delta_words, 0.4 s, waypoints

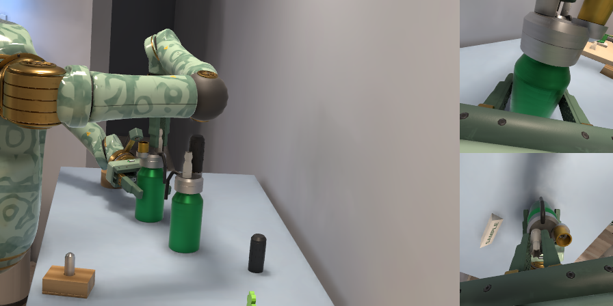R -126 413 1658, 0 100 0, -63 0 -77, 17. L -131 527 1643, 61 19 -77, -79 0 -62, 66. Base. Camera 1457, 2 25 97, 100 -9 0

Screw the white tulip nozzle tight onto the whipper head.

R down 2 away 2 tipaway 1 cw 40 close 5 L left 2 ccw 4 close 11
